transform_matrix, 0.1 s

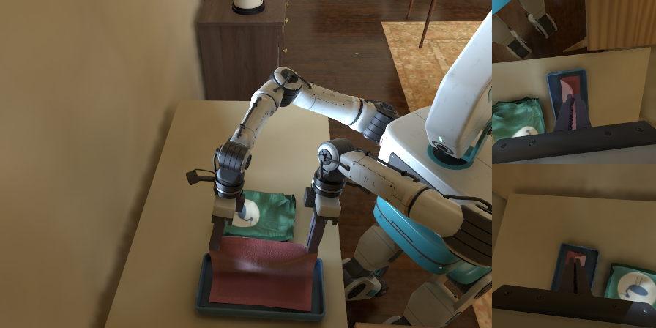R 620 -172 933, 34 11 -93, -46 -85 -26, 3. L 416 -40 945, 26 16 -95, 49 83 27, 8. Base. Camera 778 371 1790, -30 -63 -72, -88 47 -5
right matrix: 0.819 -0.462 0.340 0.620 -0.522 -0.847 0.105 -0.172 0.240 -0.264 -0.934 0.933; gripper: 0.003
left matrix: -0.833 0.487 0.261 0.416 0.535 0.830 0.158 -0.040 -0.139 0.271 -0.952 0.945; gripper: 0.008
base: 0.000 0.000 0.000

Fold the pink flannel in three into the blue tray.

right matrix: 0.819 -0.462 0.340 0.620 -0.521 -0.847 0.104 -0.172 0.240 -0.262 -0.935 0.934; gripper: 0.001
left matrix: -0.834 0.487 0.261 0.416 0.535 0.830 0.158 -0.040 -0.139 0.271 -0.952 0.946; gripper: 0.006
